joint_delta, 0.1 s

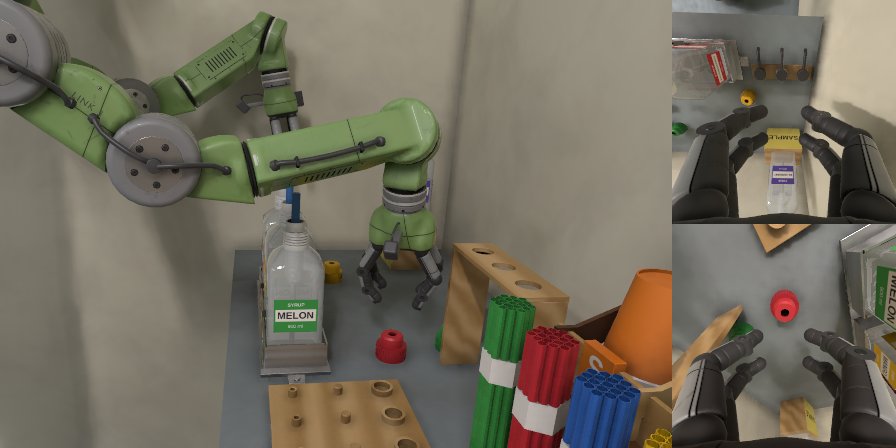R joints 6 16 25 63 154 117 -5, 608 -197 853, 16 21 -97, -79 61 0, 45, tips 19 -31 147, 18 31 147, -18 30 146, -18 -30 146. L joints 7 1 54 69 124 149 12, 567 237 992, 20 -5 -98, 23 97 0, 36, tips 18 26 147, 18 -26 146, -18 -26 146, -18 26 146. Torso joints 743. Base. Camera 231 -826 1156, 38 89 -27, 92 -38 5

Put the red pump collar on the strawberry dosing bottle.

R500501503509489519492501t500500500i500500500m500500500r500500500 L500500516492486517487501t500500500i500499500m500500500r500500500 T478 B500500500
